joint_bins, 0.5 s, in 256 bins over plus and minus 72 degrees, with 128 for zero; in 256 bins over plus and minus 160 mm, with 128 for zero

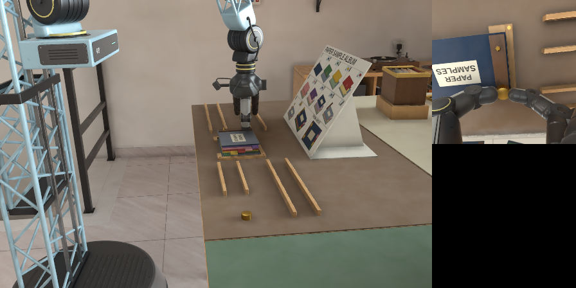R joints 24 50 23 117 -50 23 -46, 616 -48 43, 0 0 -100, 8 100 0, 15, tips 0 -22 156, 30 126 155, 0 17 159, -30 126 155. Torso joints 665. Camera 526 -1330 448, -1 94 -34, 100 -1 -3

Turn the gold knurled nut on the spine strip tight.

112 124 108 128 166 119 203 0 128 128 128 128 128 128 128 128 128 128 128 128 128
